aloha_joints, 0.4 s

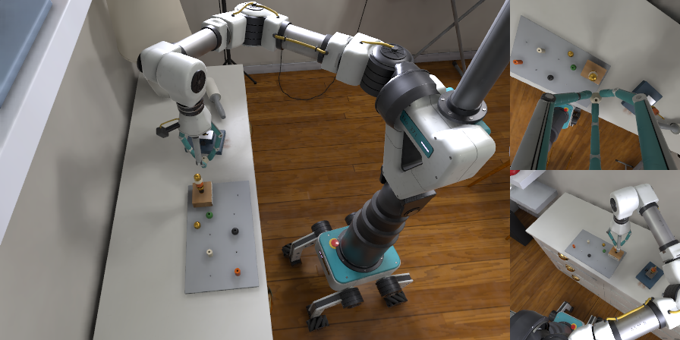R joints 97 49 -77 95 -88 103 -32, 542 -200 975, 0 0 -100, -20 -98 0, 18, tips 0 -13 199, 14 8 199, -14 8 199. Torso joints 281. Camera 533 337 1689, -14 -54 -83, -96 26 -1
[1.696, 0.852, -1.352, 1.660, -1.536, 1.806, -0.552, 0.10, 0.000, -0.013, 0.199, 0.014, 0.008, 0.199, -0.014, 0.008, 0.199, 0.281]

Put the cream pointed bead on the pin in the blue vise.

[1.691, 1.059, -1.324, 1.643, -1.547, 1.839, -0.777, 0.02, 0.000, -0.004, 0.196, -0.001, 0.000, 0.193, 0.000, 0.001, 0.194, 0.281]
